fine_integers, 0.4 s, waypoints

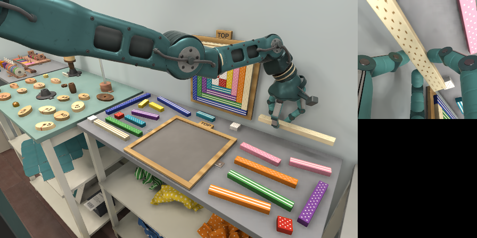R 732 23 90, 7 4 -100, -84 55 -4, 26, tips 0 -20 151, 21 12 152, -17 10 151. Base. Camera 216 -421 472, 31 80 -52, 93 -38 -3
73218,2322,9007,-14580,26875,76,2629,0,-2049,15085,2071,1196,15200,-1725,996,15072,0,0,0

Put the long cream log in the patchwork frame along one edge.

73208,2313,17852,-14585,26878,67,1141,0,-1330,14768,754,443,14577,-703,357,14554,7,0,0
